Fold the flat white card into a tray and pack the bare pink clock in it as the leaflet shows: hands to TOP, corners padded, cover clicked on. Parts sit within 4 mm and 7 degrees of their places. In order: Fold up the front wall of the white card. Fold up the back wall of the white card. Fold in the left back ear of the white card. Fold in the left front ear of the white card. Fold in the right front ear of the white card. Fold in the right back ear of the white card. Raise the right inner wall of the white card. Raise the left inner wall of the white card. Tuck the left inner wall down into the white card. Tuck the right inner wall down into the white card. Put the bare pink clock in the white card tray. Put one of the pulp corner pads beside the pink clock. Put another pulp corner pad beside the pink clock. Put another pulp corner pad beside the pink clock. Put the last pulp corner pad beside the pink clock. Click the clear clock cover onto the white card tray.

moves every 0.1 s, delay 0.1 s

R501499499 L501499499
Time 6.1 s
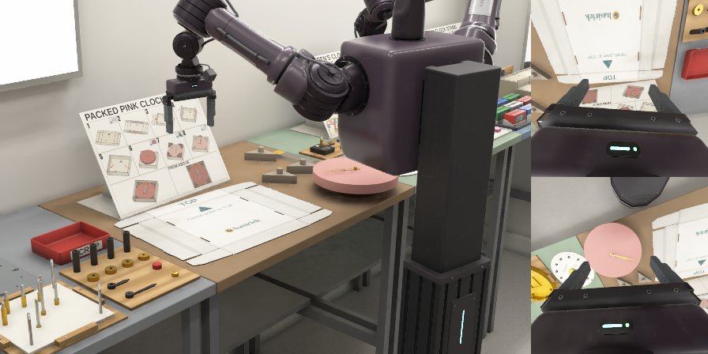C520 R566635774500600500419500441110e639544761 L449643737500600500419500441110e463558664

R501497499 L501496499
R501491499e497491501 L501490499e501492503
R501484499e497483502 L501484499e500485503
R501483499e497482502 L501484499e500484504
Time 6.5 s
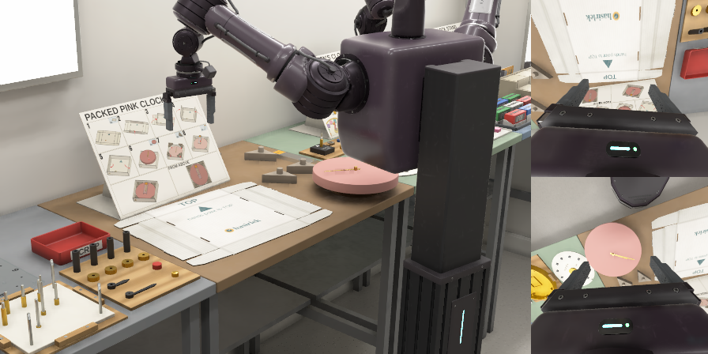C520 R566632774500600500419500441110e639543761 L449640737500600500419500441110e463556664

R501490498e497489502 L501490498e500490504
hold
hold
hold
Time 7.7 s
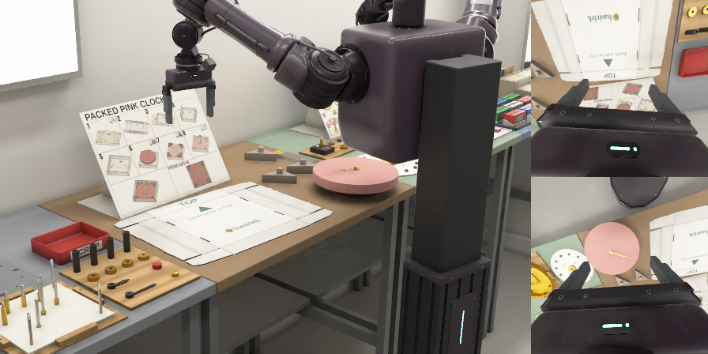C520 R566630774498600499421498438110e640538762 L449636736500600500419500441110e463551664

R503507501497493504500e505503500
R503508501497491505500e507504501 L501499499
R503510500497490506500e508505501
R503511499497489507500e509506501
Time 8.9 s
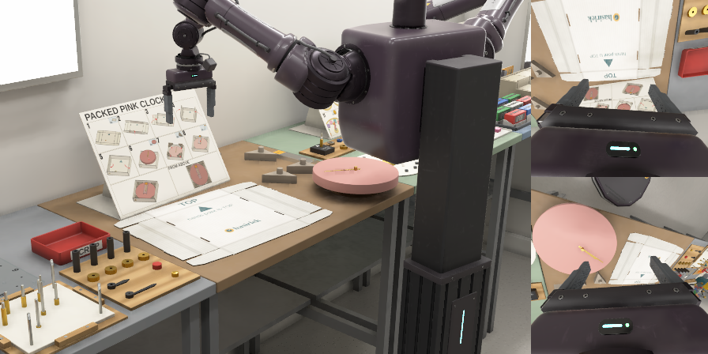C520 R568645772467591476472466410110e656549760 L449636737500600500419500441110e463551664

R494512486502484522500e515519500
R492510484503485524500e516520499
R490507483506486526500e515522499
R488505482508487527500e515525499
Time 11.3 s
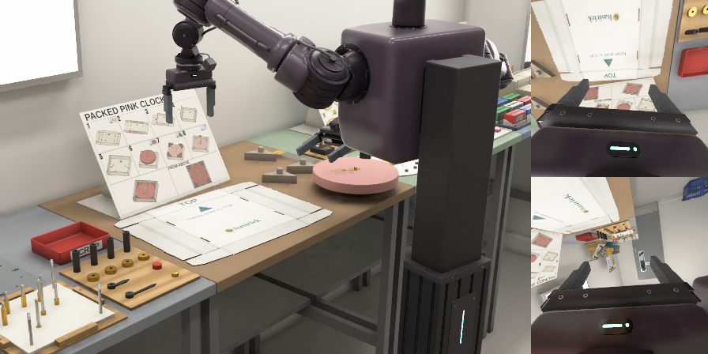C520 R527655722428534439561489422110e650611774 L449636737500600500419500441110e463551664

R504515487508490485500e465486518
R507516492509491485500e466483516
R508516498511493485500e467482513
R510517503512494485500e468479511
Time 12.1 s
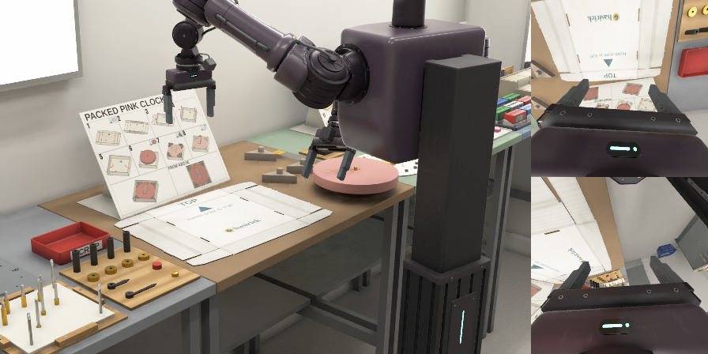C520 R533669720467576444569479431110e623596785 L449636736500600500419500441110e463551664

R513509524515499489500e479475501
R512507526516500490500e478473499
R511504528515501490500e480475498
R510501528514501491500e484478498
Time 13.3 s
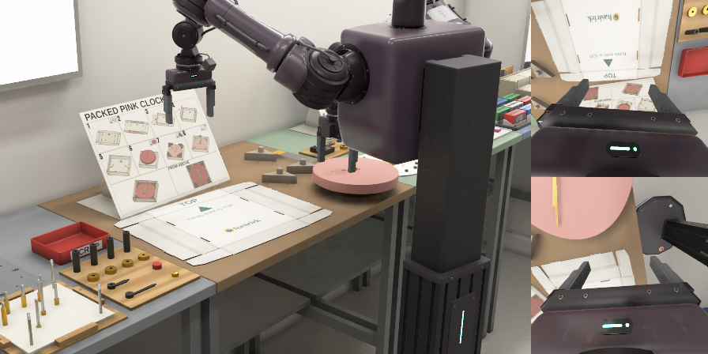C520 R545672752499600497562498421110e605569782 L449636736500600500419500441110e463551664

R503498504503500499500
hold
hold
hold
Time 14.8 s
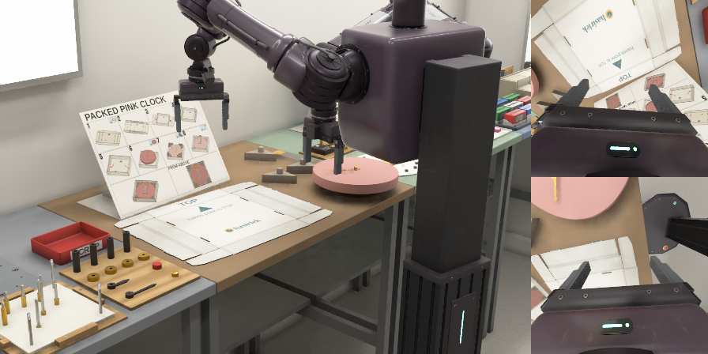C520 R535671746500600500562500421110e589568778 L455645744500600499402500478110e465555673

R461499469e459506477 L527533526501543500500e508523532
R462499470e462506475 L527531525501542500500e510525532
R467500474e468506476 L524529523501539500500e512523530
R473499479e476505479 L520525520501533501500e513518526
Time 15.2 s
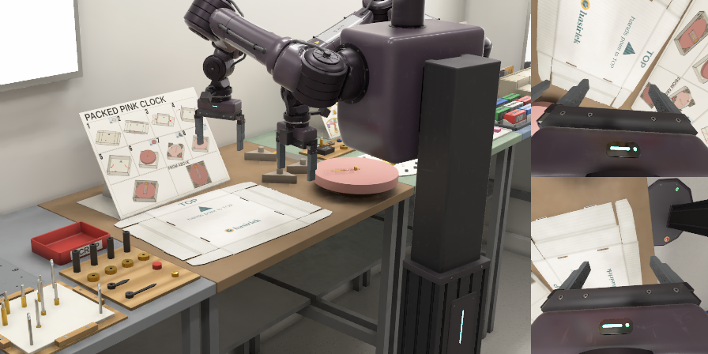C520 R517671733501600500562500421110e571571768 L466660756501600500409501542110e468564687

R481499485 L516517514500523501500e512514520
R490499491 L511510509500514500500e506514512
R496499496 L505504504501507500500
L502500500
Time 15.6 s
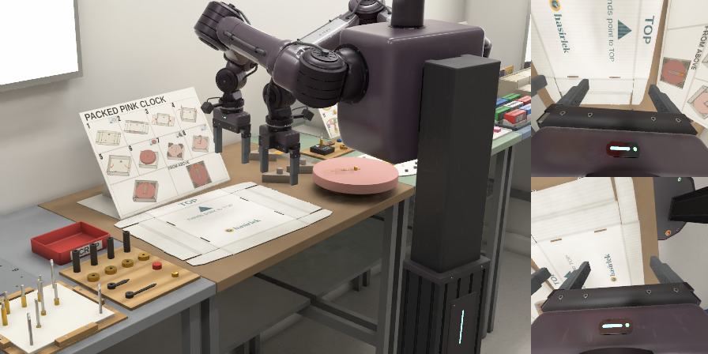C520 R505671725500600500562500421110e563572760 L474671764500600500437500578110e472571694

hold
hold
hold
hold
L502499499
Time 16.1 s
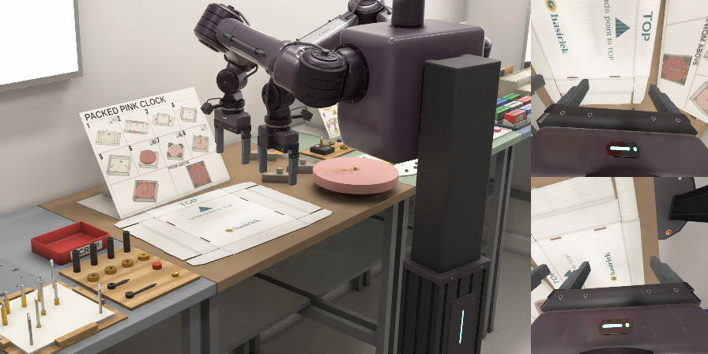C520 R505671724500600500562500421110e562572760 L474671764500600500439500579110e471571694

R502499501 L503499499
hold
hold
hold
B501502505
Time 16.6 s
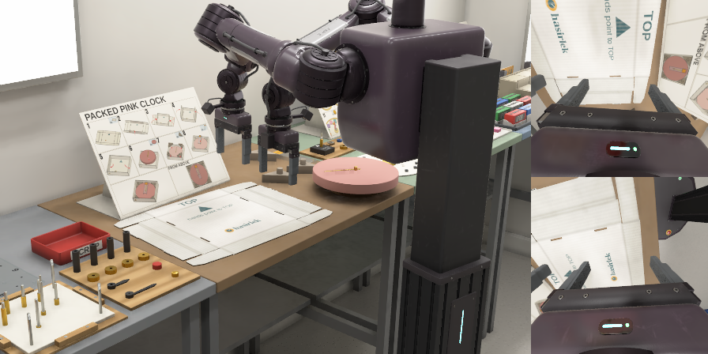C520 R505671725500600500562500421110e563572760 L475671764500600500439500579110e471571694

L501499499 B505507519
B510513534
B511515541
B509513534
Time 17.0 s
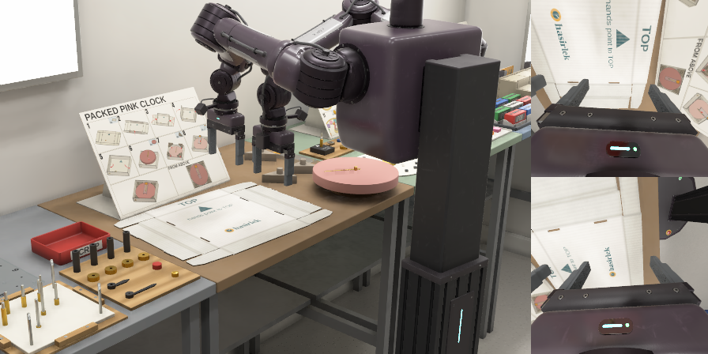C520 R500671721499600500566500425110e554572759 L467670758499600500434499575110e466571689

B505506517
hold
hold
hold
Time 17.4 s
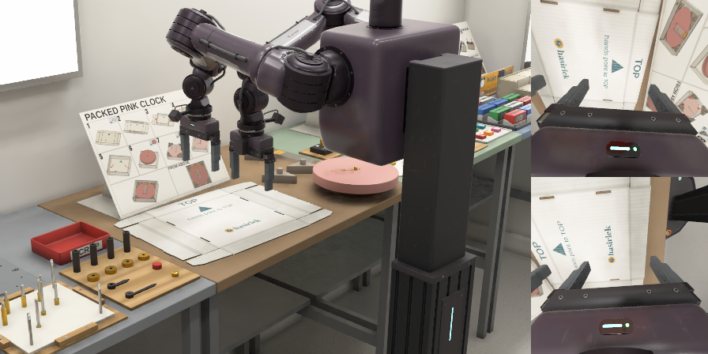C520 R489672715501600501571500429110e544572758 L454671750501600501429500571110e461571681

hold
hold
hold
hold
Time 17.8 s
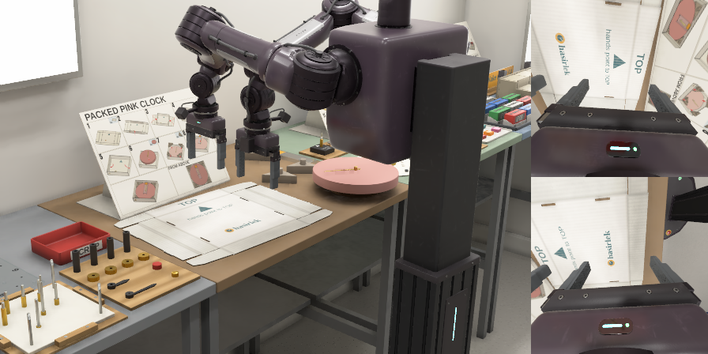C520 R491671716500600500570500429110e544572758 L457671751500600500430500571110e461571682

hold
hold
R502510500 L502510500
R500522499 L500522499
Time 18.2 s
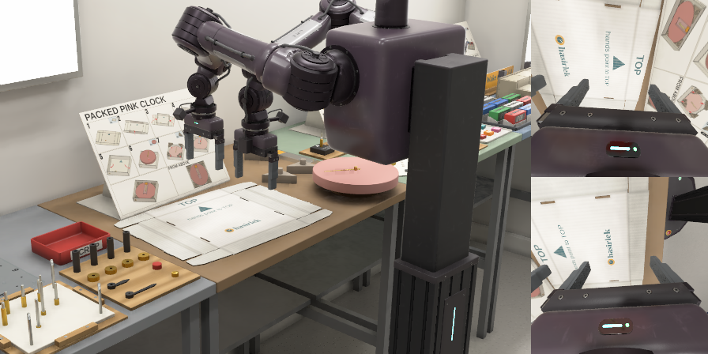C520 R491671715500600500570500429110e544572758 L456671751500600500430500571110e461571681

R499533498 L498534499
R498540498 L498541500
R500541498 L499542499e501534508
R501538499 L501539499
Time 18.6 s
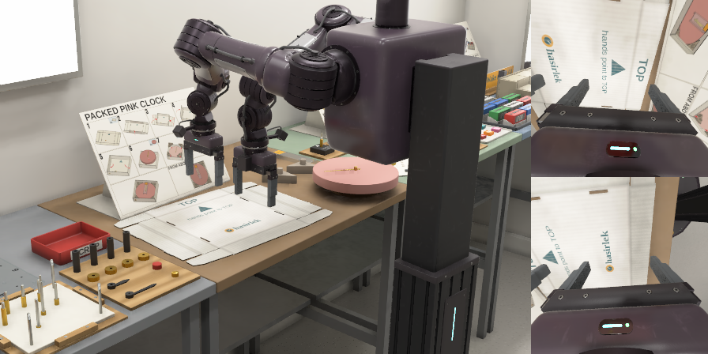C520 R490683715500600500570500429110e541581756 L456682751500600500430500571110e461580684

R502532499 L502532499
R502524499 L502524500
R502516500 L501517499
R502511499 L502511499
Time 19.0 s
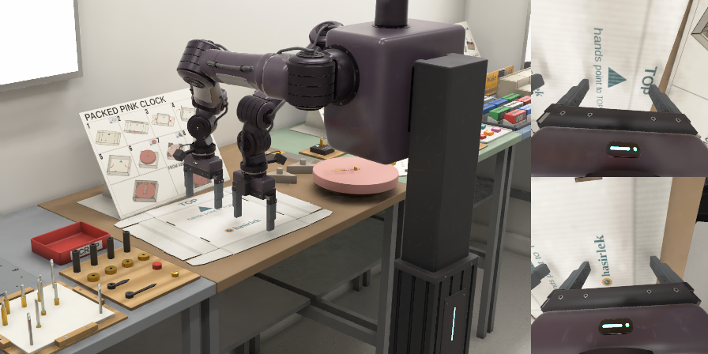C520 R490700715500600500570500429110e539590753 L455700751500600500430500571110e462591686

R508506496e502512503 L508505495
R514501492 L514502492
R517502491 L517502490
R514501493 L515502491
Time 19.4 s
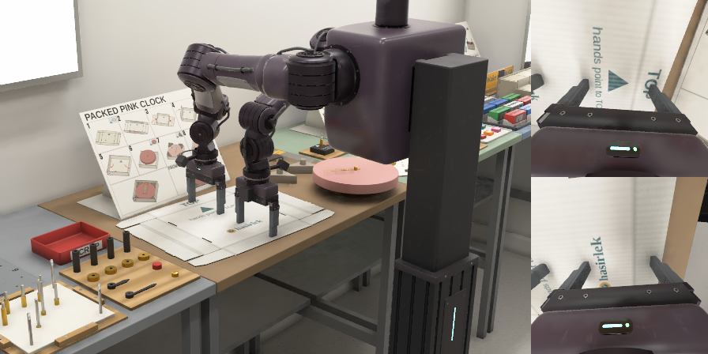C520 R493702713500600500570500429109e540593754 L458702749500600500430500571110e462592686

R507497497 L506498496
R499492500 L497493502
R501486495501501501500 L490486508499500499500
R508482488502500502500 L486482510498501498500
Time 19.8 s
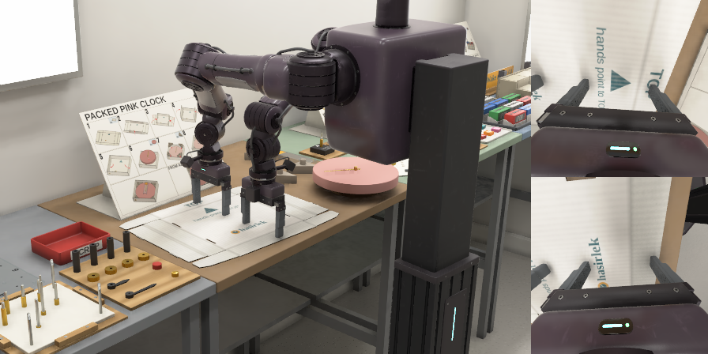C520 R495701711500600500570500429110e540593755 L460701748500600500430500571110e461591684

R512481484503500503500 L485480510498500498500
R512484485 L487482509498500498500
R508494490501500501500 L493492506
R503503497 L499503502
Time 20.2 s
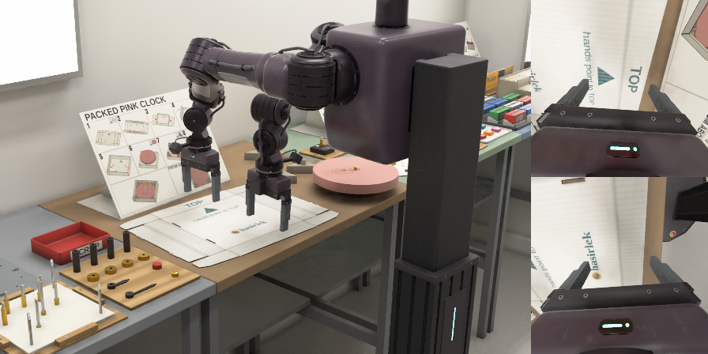C520 R499694705497600503570505429110e540589755 L453694752504600497430505572110e464589689

R501504500 L501505499
hold
hold
hold
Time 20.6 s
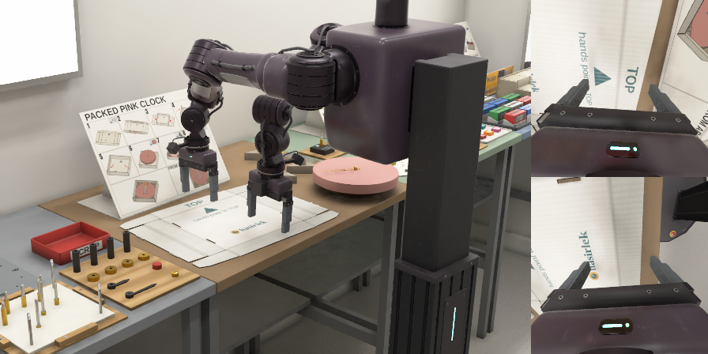C520 R499695705497600504570505429110e539590754 L452695753504600496430505572110e465590690

hold
hold
R501500499 L501500499
L501500498
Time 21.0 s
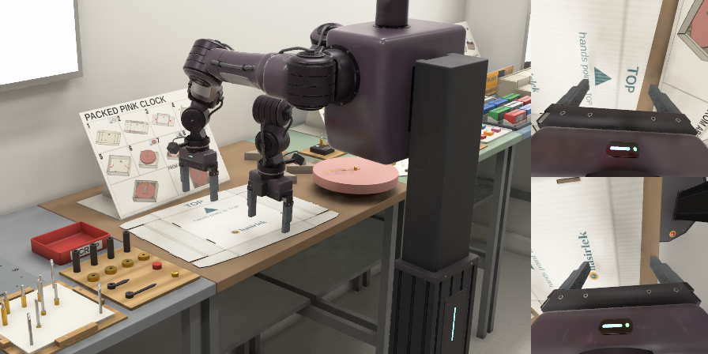C520 R499695705497600504570505429110e539590754 L452695753504600497430505572110e465590690

hold
hold
hold
R500509500 L501508500
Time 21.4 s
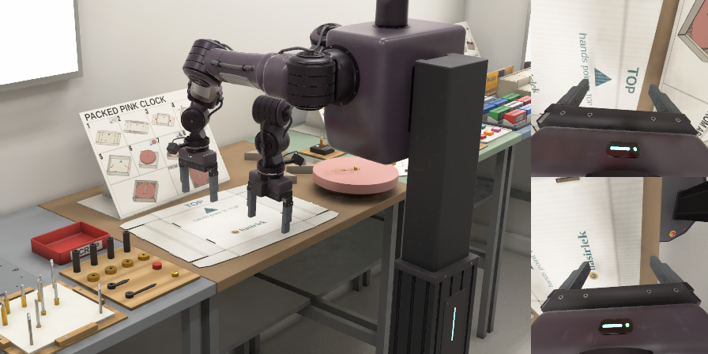C520 R499695704497600504570505429110e539590754 L452695753504600497430505572110e465590689

R499518500 L500516500
R499518500e500518498 L501518499
R499513501e503517502 L502513499
R499507503501501501500 L505507496
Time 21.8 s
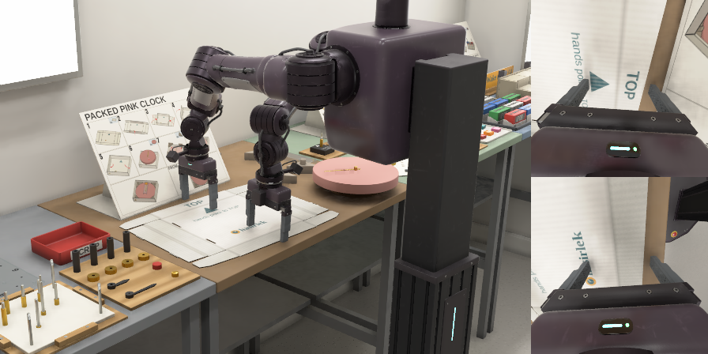C520 R498702704497600504570505429110e539595753 L452702753504600496430505572110e467594691

R497501505 L507501494500500500500
R494501507 L508501493498501498500
R493500508 L507501493
R493499509502500502500 L508501493497500497500
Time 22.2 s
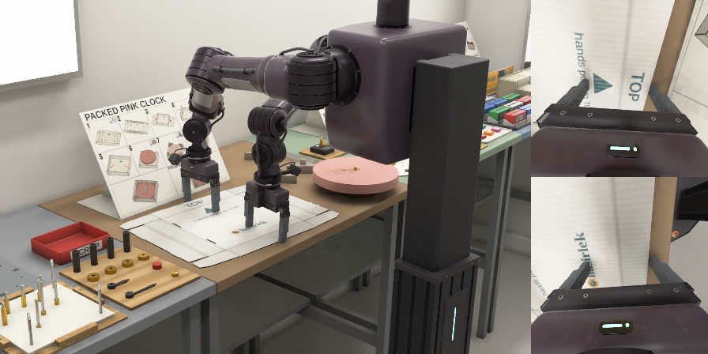C520 R497702706497600504570505428110e539597753 L454702751504600496431505572110e466595690

R493498509 L509501491
R492497510503501503500 L511502489497500497500
R491496512 L513502488496500496500
R491495513502501503500 L514502488
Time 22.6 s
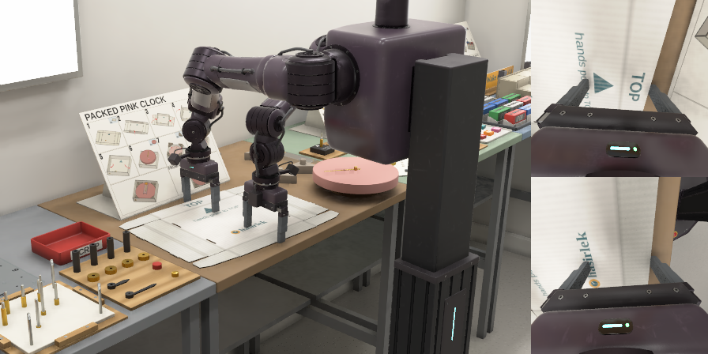C520 R497702706498600503570503429110e539597753 L453702751504600496430506572110e465594689

R490495514501501502500
R490495514501501501500 L514503488
R490495514500501500500
R489496515499501500500
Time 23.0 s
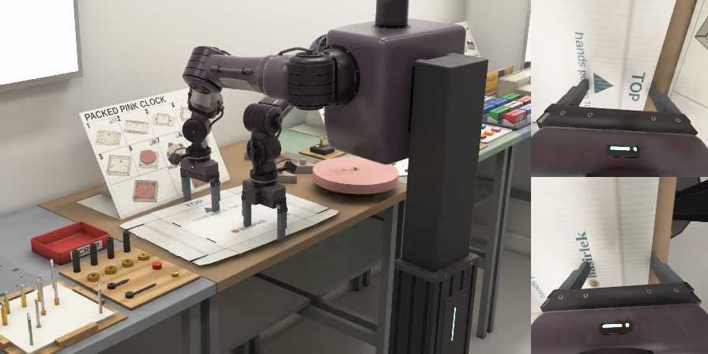C520 R497701706502600498570497429110e540597754 L454702751504600497430505571110e465594689

R489496515499502499500
R490495515499502499500 L514503489
R490495514499501499500
R491495514499501499500 L513504489
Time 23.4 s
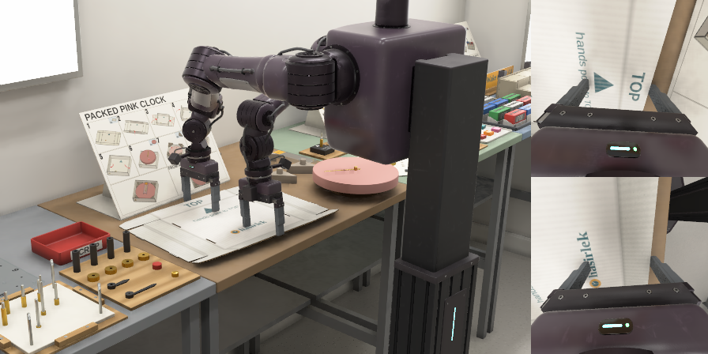C520 R496700706509599491570487429110e540597755 L454701751504600497430505571110e465594689

R492496512499501499500 L512504490496501496500
R493497511499501499500 L511503491496501497500
R495499509500501500500 L509503493
R499501505505501504500 L504502497498500499500
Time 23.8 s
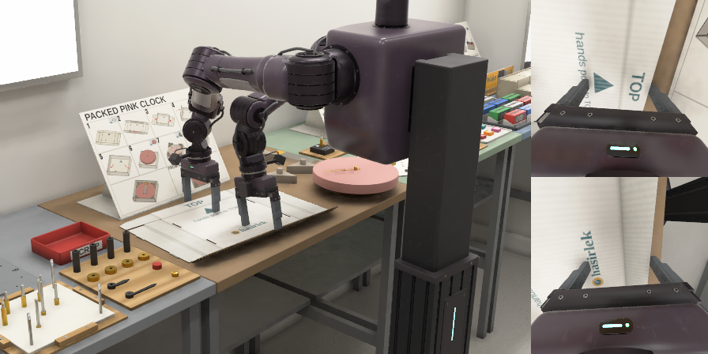C520 R495698707516597484568477430110e540598755 L454702751504600496430505572110e465594689

R504504500510500509500 L500501501500500500500
R507505495511500511500 L500501501
R511506489509500510500 L500501501
R507507494508500509500
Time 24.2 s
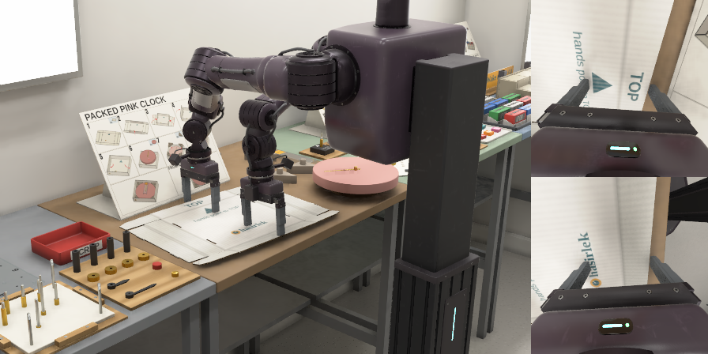C520 R497700706505600495569493428110e541598755 L453702751504600497430505572109e465595690

R502506499507500507500e496499494
R497502504505500504500e497496496 L503501497
R493498509503500503500e498496498 L505501495498501498500
R492495509 L507501493
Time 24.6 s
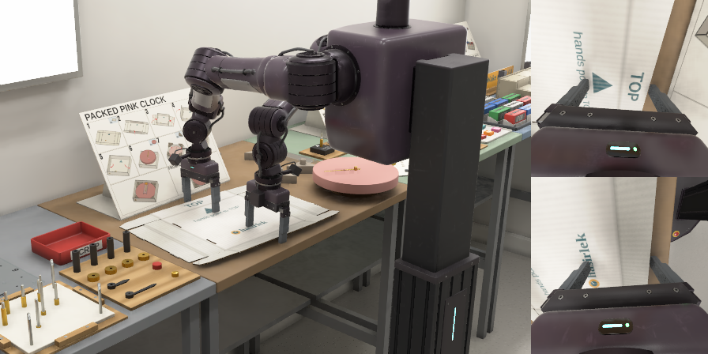C520 R497702706496600505569506428110e539597754 L454702751504600497430505572110e465595690

R493493508501500501500 L509501492497500498500
R491489511503500502500 L510501491
R490486513504501504500 L510502491497500497500
R490485514506501506500 L510502491
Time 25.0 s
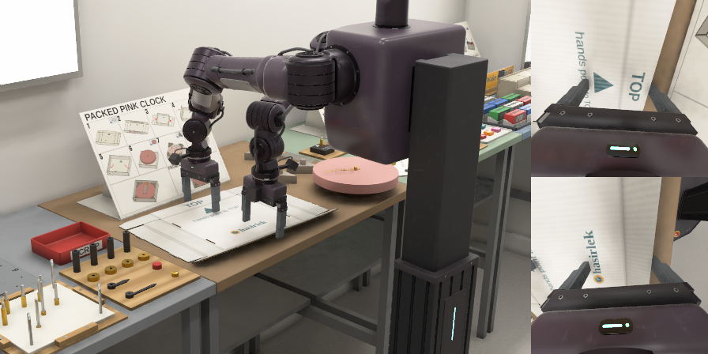C520 R496699707496600504570506429110e539595754 L454702751504600496430505572110e465595689

R489485514508501507500
R489486514508501508500 L508502493
R490489514507500507500 L506502494498500498500
R489492515 L504502496
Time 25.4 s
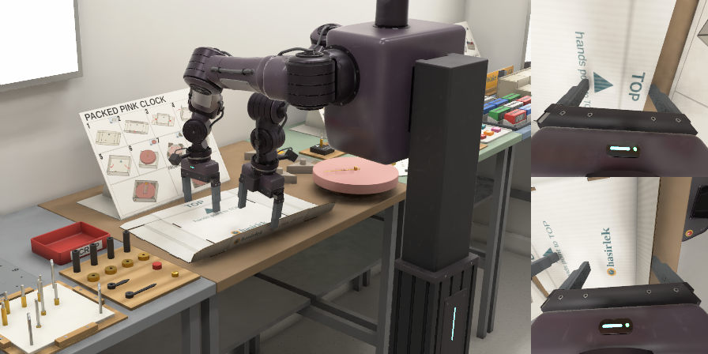C520 R492692711488599512569517429110e539591754 L454702751505600496430506572110e465595689

R486494516 L503502497498500499500
R485498517 L503502498
R485501518
R487506517
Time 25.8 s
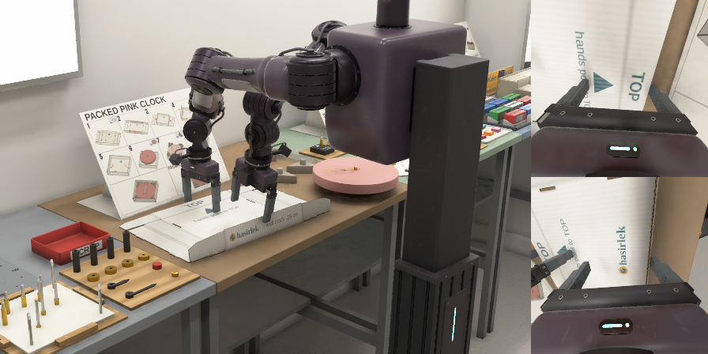C520 R487690716487598514569519430110e540589755 L454702751504600496430506571110e465595690

R488509515
R491510512e498502497 L502502498499501499500
R494510508
R495511507 L501501499
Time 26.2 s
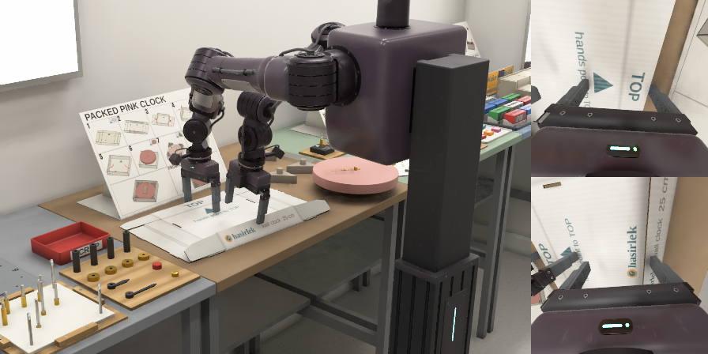C520 R483693720488598513569518430110e539590754 L454702751504600496431505572110e465595690

R497510505502501503460 L501501500499500499500
R504502498503501503460
R513494489503501503460 L502502499
R522493479501500501500 L501502499
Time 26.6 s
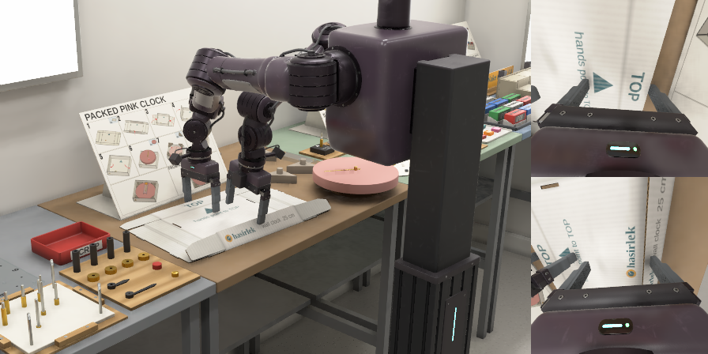C520 R485693719488598513569518429105e539590754 L454702751504600496430506572109e466596690

R526497475497500498460 L501502500
R523510478496500496467
R516522486496500495500
R506523496496500496500
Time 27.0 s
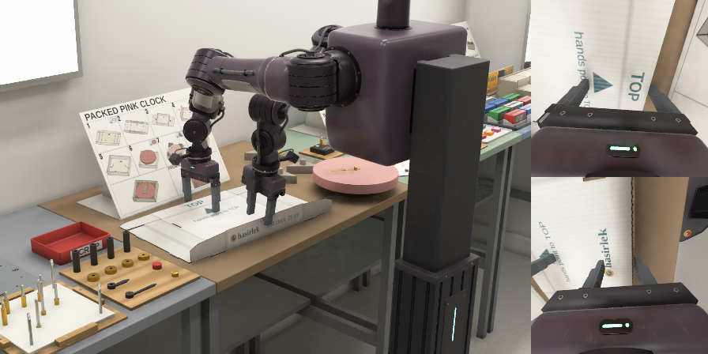C520 R493693710490599511569515429054e540592755 L454702751504600496430505572109e466596690

R499517502496500497500
R498509504
R500503502499500499500
hold
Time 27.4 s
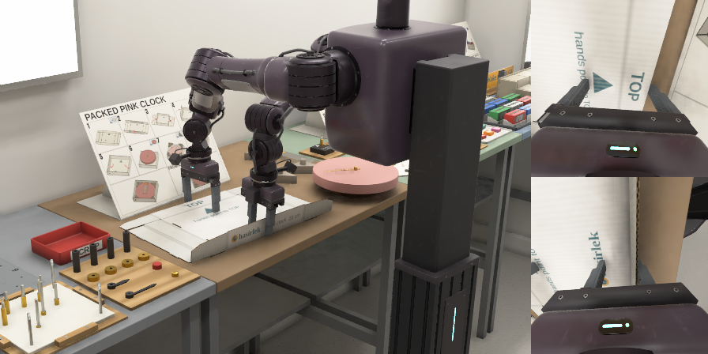C520 R494701709495600505569507428050e540597754 L454702751504600496430506572109e466595690

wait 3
R500499501
hold
R500500501
R500500501e500497500
Re500497500
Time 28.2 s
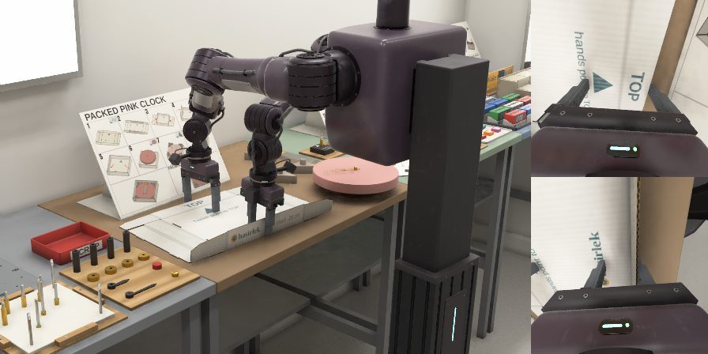C520 R494701709495600505570507428050e540597754 L454702751504600496430506572109e466595690

hold
R500500501
R498499503501500501500 L503503498
R495498506502500502500 L505503496
R493498508502500502500 L507504494
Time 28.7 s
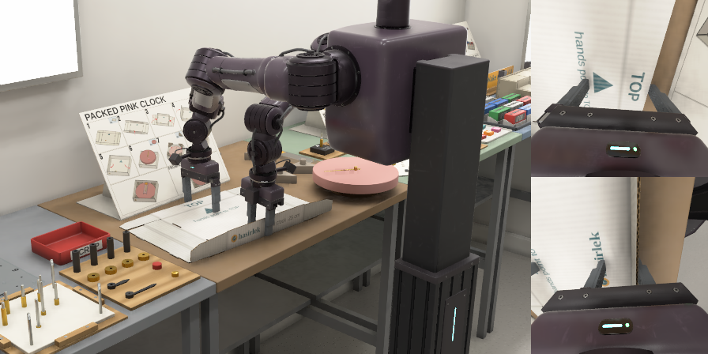C520 R494701709495600506570507429051e539596754 L454702751504600496430505572110e466595690

R492498510503501503500 L509504491
R492498511 L511503489497500497500
R491497512504501504506 L513503488
R490497513 L514502488497501497500
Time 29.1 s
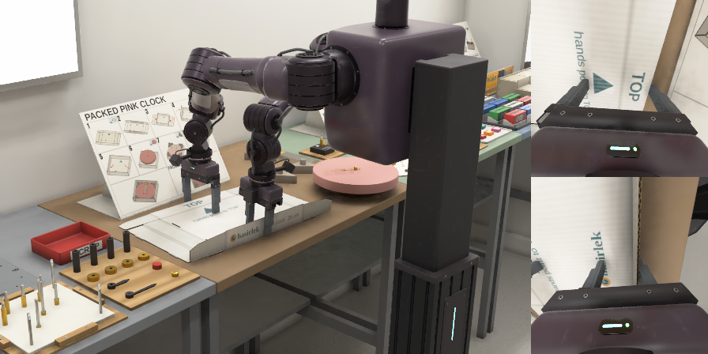C520 R493701710495600506570508429054e539596754 L453702751502600498430503572110e464595688

L514502488498501499500
R490498514 L514501488499500500500
L514501488500500500500
L514502487501501501500
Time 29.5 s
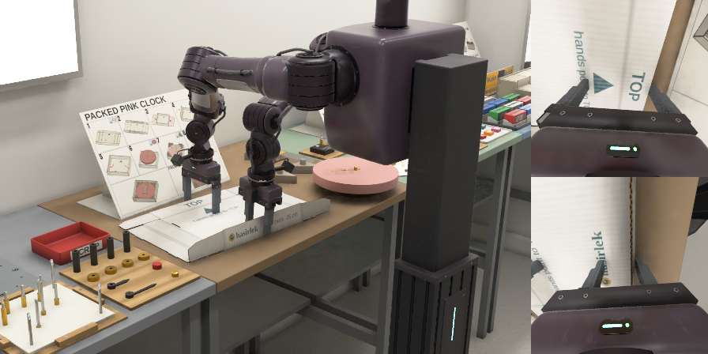C520 R493701710495600505570507429055e539596754 L454702751499600501430498572110e462593686

L514502488501501501500
R491498513 L514502488501501501500
L514502488501501502500
R492498512 L514501489501501502500
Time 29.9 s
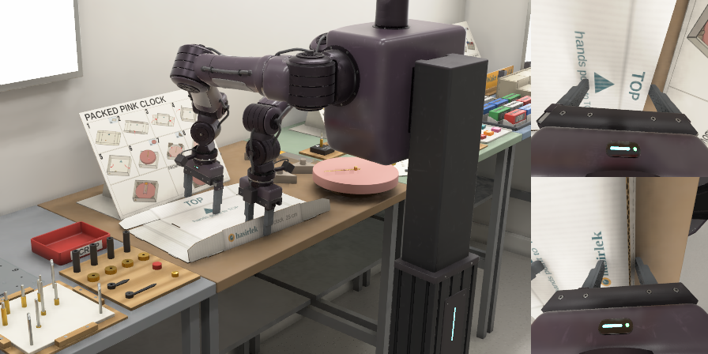C520 R493701710495600506570508429055e539596754 L454700750493599508430489571110e458591681

R493498511 L513502489501501502500
R494498510503500503500 L512502490501501501500
R497499507502500502500 L510502492500501500500
R508499496501501501500 L505503497495501496500
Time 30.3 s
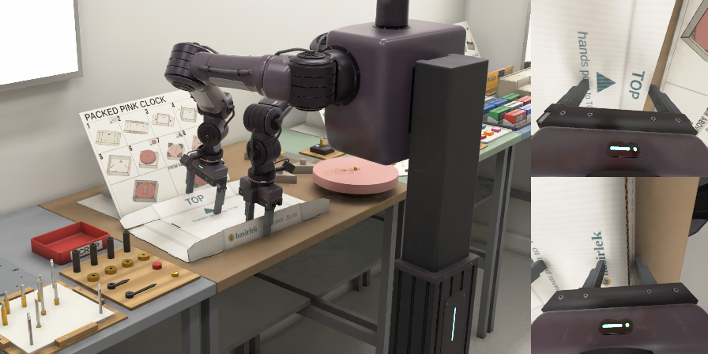C520 R493701710494600506570508429054e539596754 L455698750485597516432478570110e455590677

R518500485499501500500 L501504501490500491500
R517500486499500499500e499501498 L495504507489500490500
R509500493 L492503510491500491500
L495505505492500492500
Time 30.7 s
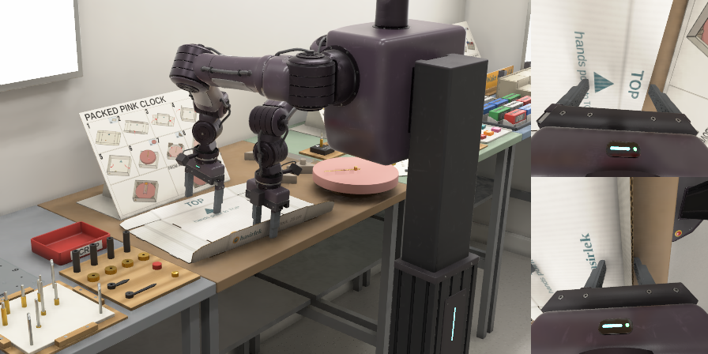C520 R498701706495600505569508428050e539597754 L454700751494600506431491572110e459592682

R500499501 L500505501493500493500
R491499510 L506502496496500496500
R483498519501500502500 L510499491498500498500
R485498516502500502500 L511499489
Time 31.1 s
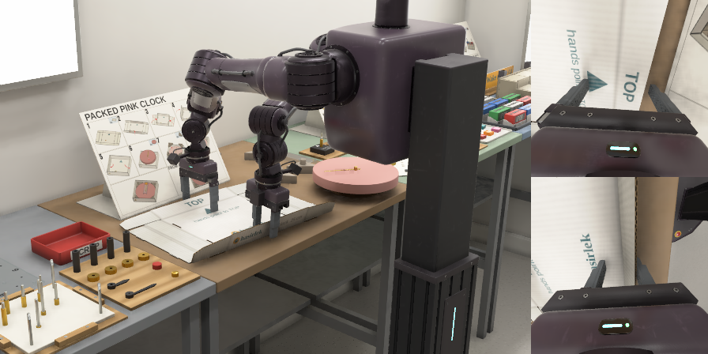C520 R496701707495600505569507428050e539596754 L453702752504600497431505572110e466596690

R491499510502500502500 L510497489499500499500
R493499509 L512494488497500498500
R493499510503501503500 L514492487495500496500
L515490486493500494500
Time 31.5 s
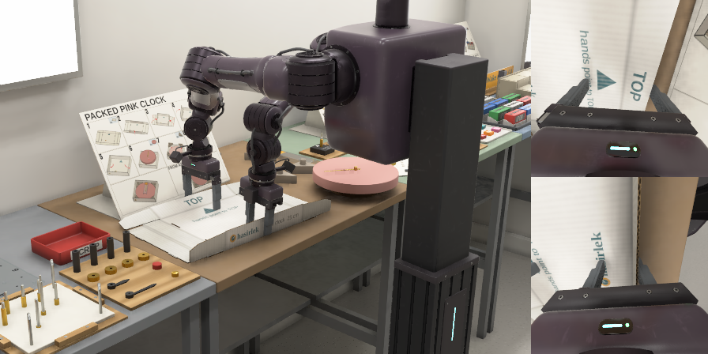C520 R493701710495600506570508429053e539596754 L455699750504600497430505572110e463594687

R494499509503501503506 L515489485492501492500
R495499508 L515490485492501492500
R496499506502501502500 L515492486492500493500
R500500502 L516492484
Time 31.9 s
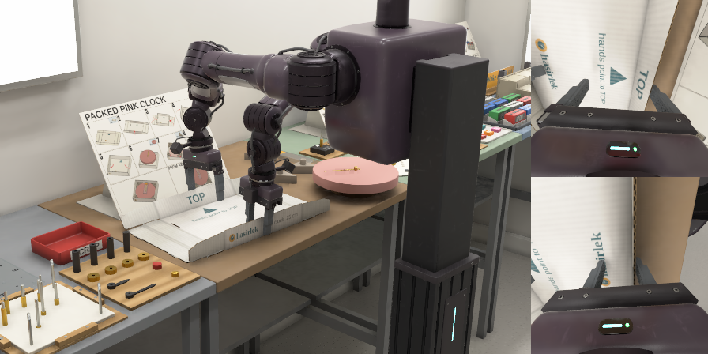C520 R493701710494600507570509429052e539596754 L458693747511599490431514571110e463591688

R502500500500500500500 L517491483
L517495482
L518501482
L517507483e496501495
